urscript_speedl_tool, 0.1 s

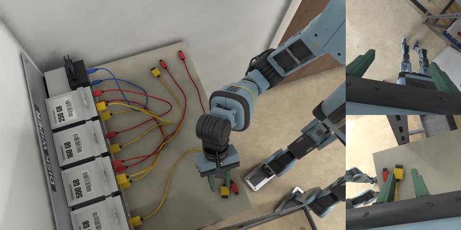R 134 976 156, 16 83 -54, -96 0 -28, 33. L 472 645 -75, 0 100 0, -66 0 75, 110. Camera 1030, 0 93 36, 100 0 0

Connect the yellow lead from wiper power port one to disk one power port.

speedl(in_tool([-0.010, -0.040, 0.015, 0.00, 0.00, 0.00]), a=5) # right
rq_move(179) # right
speedl(in_tool([0.000, 0.000, 0.000, 0.00, 0.00, 0.00]), a=5) # left
rq_move(0) # left
